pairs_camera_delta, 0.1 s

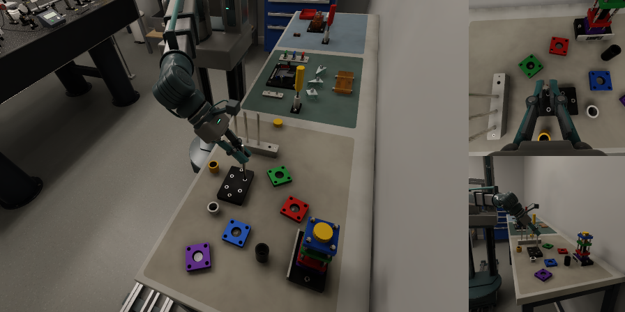R 22 -1 607, 68 65 35, -38 71 -59, 8. Camera 572, -8 -66 -75

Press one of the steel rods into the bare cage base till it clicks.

position x=+2 y=+7 z=+7 rotation rx=+0.4 ry=-0.4 rz=+0.2 grip=-8
